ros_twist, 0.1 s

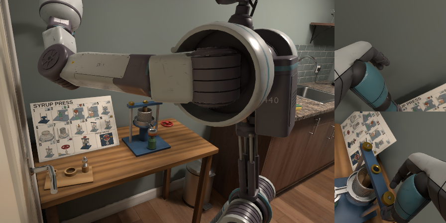R 586 -337 284, 1 0 -100, 91 41 1, 31, tips 21 22 153, 22 93 154, 9 54 93. L 861 47 619, 0 0 -100, -94 33 0, 119, tips 21 14 152, 30 -130 154, 6 -130 154. Base. Camera -184 685 705, 52 -77 -37, -80 -59 8

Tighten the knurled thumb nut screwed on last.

right_twist: {linear: {x: -0.009, y: -0.001, z: -0.010}, angular: {x: 0.00, y: 0.00, z: 0.00}}
right_gripper: {position: 0.030}
right_thumb: {thumb_x: 0.000, thumb_y: 0.000, thumb_z: 0.000}
right_index: {index_x: 0.000, index_y: 0.000, index_z: 0.000}
right_middle: {middle_x: 0.000, middle_y: 0.000, middle_z: 0.000}
left_twist: {linear: {x: 0.000, y: 0.000, z: 0.000}, angular: {x: 0.00, y: 0.00, z: 0.00}}
left_gripper: {position: 0.119}
left_thumb: {thumb_x: 0.000, thumb_y: 0.000, thumb_z: 0.000}
left_index: {index_x: 0.000, index_y: 0.000, index_z: 0.000}
left_middle: {middle_x: 0.000, middle_y: 0.000, middle_z: 0.000}
cmd_vel: {linear: {x: 0.000, y: 0.000}, angular: {z: 0.00}}
